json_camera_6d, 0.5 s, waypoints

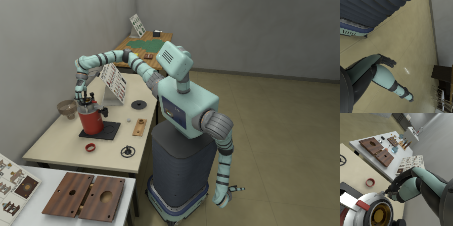R -506 -81 1056, -5 79 61, -19 59 -78, 19, tips 12 23 104, 19 55 105, 4 55 105. L 440 474 1136, 97 -15 17, 12 -28 -95, 81, tips 13 10 103, 18 -89 104, 3 -90 105. Base. Camera 1633, 5 -78 -62
{"right": {"position": [-0.506, -0.081, 1.056], "rotation": [0.981, 0.156, -0.117, -0.188, 0.593, -0.783], "gripper": 0.019, "thumb": [0.012, 0.023, 0.104], "index": [0.019, 0.055, 0.105], "middle": [0.004, 0.055, 0.105]}, "left": {"position": [0.440, 0.474, 1.136], "rotation": [-0.193, -0.947, 0.257, 0.120, -0.283, -0.952], "gripper": 0.081, "thumb": [0.013, 0.010, 0.103], "index": [0.018, -0.089, 0.104], "middle": [0.003, -0.090, 0.105]}, "base": [0.000, 0.000, 0.000]}

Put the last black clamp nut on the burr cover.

{"right": {"position": [-0.507, -0.081, 1.059], "rotation": [0.982, 0.133, -0.135, -0.188, 0.573, -0.798], "gripper": 0.005, "thumb": [0.015, 0.039, 0.099], "index": [0.018, 0.045, 0.101], "middle": [0.004, 0.049, 0.103]}, "left": {"position": [0.440, 0.474, 1.136], "rotation": [-0.187, -0.949, 0.252, 0.122, -0.277, -0.953], "gripper": 0.081, "thumb": [0.013, 0.010, 0.103], "index": [0.018, -0.089, 0.104], "middle": [0.003, -0.090, 0.105]}, "base": [0.000, 0.000, 0.000]}
